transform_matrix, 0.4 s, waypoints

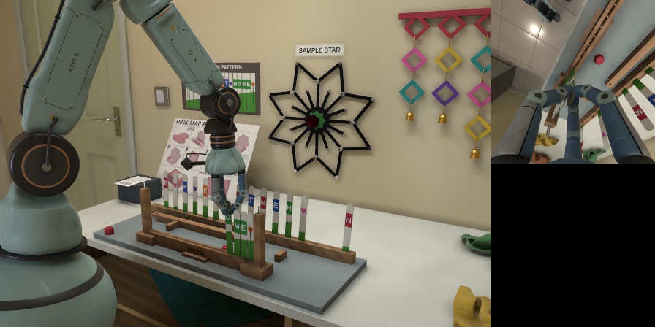R 340 -130 164, 0 -7 -100, 99 16 -1, 0, tips 0 -9 145, 6 3 145, -5 3 145. Base. Camera -364 -849 522, 71 66 -24, 68 -73 -2
matrix: -0.156 0.988 0.001 0.340 0.985 0.155 -0.074 -0.130 -0.073 -0.011 -0.997 0.164; gripper: 0.000; thumb: 0.000 -0.009 0.145; index: 0.006 0.003 0.145; middle: -0.005 0.003 0.145
base: 0.000 0.000 0.000

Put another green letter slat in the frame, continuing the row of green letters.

matrix: -0.155 0.988 0.011 0.340 0.987 0.155 -0.041 -0.134 -0.042 0.004 -0.999 0.149; gripper: 0.019; thumb: 0.000 0.010 0.134; index: -0.017 -0.010 0.126; middle: 0.018 -0.011 0.126
